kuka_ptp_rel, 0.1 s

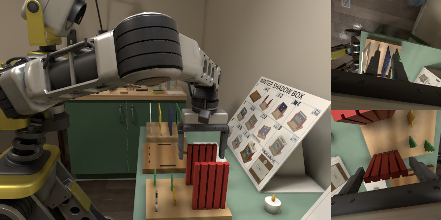R joints 112 35 -116 101 -74 75 -27, 447 -151 112, 0 0 -100, -100 7 0, 100. L joints 118 69 -107 101 -79 98 -62, 415 362 191, 0 1 -100, 100 -7 0, 26. Torso joints 369. Base. Camera 260 -723 409, 14 95 -29, 99 -14 2

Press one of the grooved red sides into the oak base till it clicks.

R: PTP_REL {A1 -0.05, A2 0.07, A3 0.05, A4 0.12, A5 -0.16, A6 0.02, A7 0.05}
R: GRIP(60.0)
